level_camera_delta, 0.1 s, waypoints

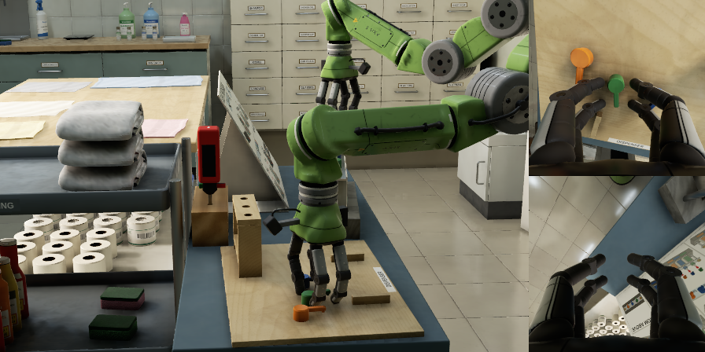R 180 349 1899, 0 100 0, -70 0 -72, 30, tips 19 -23 146, 18 23 147, -18 23 147, -18 -23 147. L 78 492 1142, 0 100 0, -39 0 92, 34, tips 18 25 147, 18 -25 147, -18 -25 147, -18 25 147. Base. Camera 519, 0 26 97, 100 1 0

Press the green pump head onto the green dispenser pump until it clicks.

R500500500500500500499t500500500i500500500m500500500r500500500 L500500500500500500489t500495500i500505500m500505500r500495500 B500500500
